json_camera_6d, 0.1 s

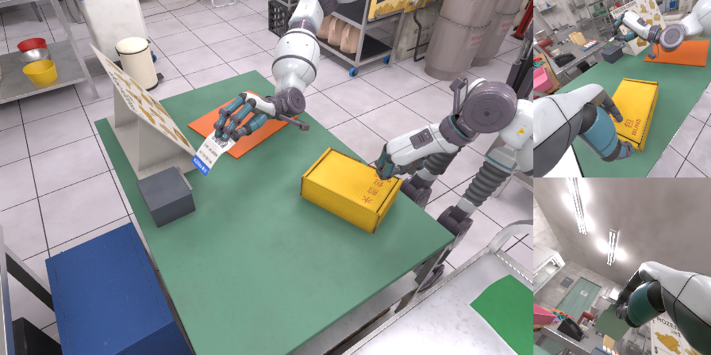R -100 -102 838, -66 72 -23, -25 -50 -83, 0, tips 22 50 152, 30 66 154, 6 65 154. L 321 -14 833, 12 50 86, 98 -20 -2, 29, tips 21 -24 154, 22 -93 155, 9 -54 93. Base. Camera 731, -1 -69 -72
{"right": {"position": [-0.100, -0.102, 0.838], "rotation": [0.710, 0.493, -0.503, -0.246, -0.495, -0.833], "gripper": 0.000, "thumb": [0.022, 0.050, 0.152], "index": [0.030, 0.066, 0.154], "middle": [0.006, 0.065, 0.154]}, "left": {"position": [0.321, -0.014, 0.833], "rotation": [-0.159, -0.842, 0.516, 0.981, -0.196, -0.018], "gripper": 0.029, "thumb": [0.021, -0.024, 0.154], "index": [0.022, -0.093, 0.155], "middle": [0.009, -0.054, 0.093]}, "base": [0.000, 0.000, 0.000]}

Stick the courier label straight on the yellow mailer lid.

{"right": {"position": [-0.046, -0.112, 0.844], "rotation": [0.740, 0.471, -0.481, -0.228, -0.497, -0.837], "gripper": 0.000, "thumb": [0.024, 0.060, 0.149], "index": [0.029, 0.058, 0.151], "middle": [0.006, 0.061, 0.152]}, "left": {"position": [0.321, -0.014, 0.833], "rotation": [-0.159, -0.841, 0.517, 0.981, -0.196, -0.017], "gripper": 0.029, "thumb": [0.021, -0.024, 0.154], "index": [0.021, -0.092, 0.155], "middle": [0.009, -0.054, 0.093]}, "base": [0.000, 0.000, 0.000]}
